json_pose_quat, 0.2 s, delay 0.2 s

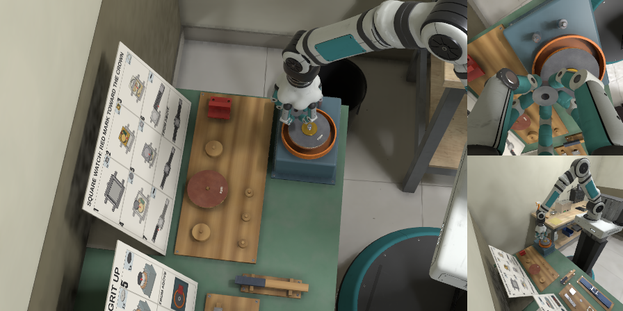R 545 -108 169, 0 0 -100, -40 92 -1, 27, tips 0 -21 146, 20 -7 147, 13 18 147, -13 18 147, -21 -6 147. Base. Camera 349 761 1778, 16 -40 -90, -94 -35 -1
{"arm": {"position": [0.545, -0.108, 0.169], "rotation": [0.002, -0.202, 0.979, -0.002], "gripper": 0.027, "thumb": [0.000, -0.021, 0.146], "index": [0.020, -0.007, 0.147], "middle": [0.013, 0.018, 0.147], "ring": [-0.013, 0.018, 0.147], "little": [-0.021, -0.006, 0.147]}, "base": [0.000, 0.000, 0.000]}

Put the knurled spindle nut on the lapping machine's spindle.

{"arm": {"position": [0.506, -0.097, 0.163], "rotation": [0.000, -0.298, 0.955, 0.001], "gripper": 0.012, "thumb": [0.000, -0.005, 0.138], "index": [0.000, 0.001, 0.135], "middle": [0.000, -0.003, 0.133], "ring": [-0.001, -0.001, 0.135], "little": [0.000, 0.002, 0.134]}}
